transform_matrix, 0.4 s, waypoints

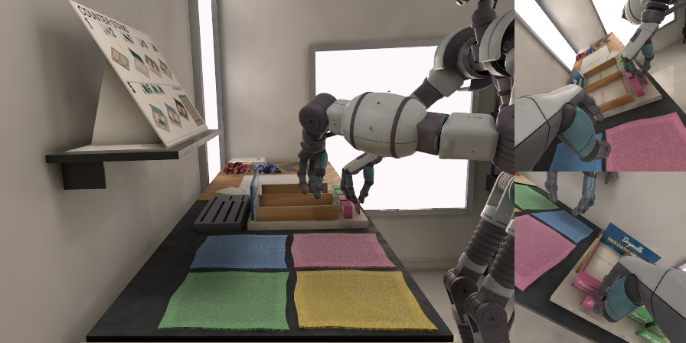R 480 34 78, 2 1 -100, 100 -2 2, 1, tips 22 46 153, 29 67 155, 6 68 154. L 644 253 164, 1 1 -100, -25 97 0, 47, tips 21 -24 153, 30 -91 155, 5 -92 155. Base. Camera 724 1413 434, 7 -98 -18, -100 -6 -4
right matrix: 0.023 0.999 0.023 0.480 1.000 -0.023 0.008 0.034 0.008 0.022 -1.000 0.078; gripper: 0.001; thumb: 0.022 0.046 0.153; index: 0.029 0.067 0.155; middle: 0.006 0.068 0.154
left matrix: -0.967 -0.254 0.008 0.644 -0.254 0.967 0.005 0.253 -0.009 0.003 -1.000 0.164; gripper: 0.047; thumb: 0.021 -0.024 0.153; index: 0.030 -0.091 0.155; middle: 0.005 -0.092 0.155
base: 0.000 0.000 0.000

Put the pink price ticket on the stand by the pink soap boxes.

right matrix: 0.023 0.999 0.023 0.479 1.000 -0.023 0.007 0.034 0.008 0.022 -1.000 0.073; gripper: 0.000; thumb: 0.024 0.064 0.147; index: 0.029 0.053 0.150; middle: 0.006 0.063 0.151
left index: 0.030 -0.092 0.155
